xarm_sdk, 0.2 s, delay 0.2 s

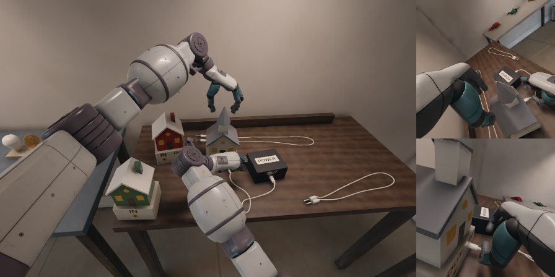R 682 -149 70, 36 -30 -88, -5 -95 31, 14, tips 24 34 133, 26 82 135, 9 55 92. L 822 -120 278, 0 0 -100, 7 100 0, 62, tips 21 -17 153, 30 -99 154, 6 -99 154. Base. Camera 136 -6 701, 76 -6 -64, -8 -100 0
right.set_servo_cartesian([681.7, -148.8, 70.2, 160.9, -21.1, 3.9])
right.set_gripper_position(103)
right.move_thumb(24.1, 33.8, 133.3)
right.move_index(26.0, 82.5, 134.9)
right.move_middle(8.8, 54.8, 91.6)
left.set_servo_cartesian([821.6, -120.3, 277.7, 179.9, 0.2, 175.9])
left.set_gripper_position(440)
left.move_thumb(21.2, -16.7, 153.0)
left.move_index(29.8, -98.6, 154.4)
left.move_middle(5.9, -98.8, 153.9)
base.move(0.0, 0.0, 0.0)

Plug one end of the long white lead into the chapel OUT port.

right.set_servo_cartesian([665.3, -147.7, 91.4, 160.8, -20.8, 3.8])
right.set_gripper_position(104)
right.move_thumb(24.2, 34.1, 133.2)
right.move_index(26.1, 82.2, 135.7)
right.move_middle(8.8, 54.8, 92.9)
left.set_servo_cartesian([821.9, -120.0, 278.0, 179.9, 0.0, 175.9])
left.set_gripper_position(442)
left.move_thumb(21.2, -16.4, 153.0)
left.move_index(29.8, -98.8, 154.4)
left.move_middle(6.0, -98.6, 153.9)
base.move(0.2, 0.0, 0.0)
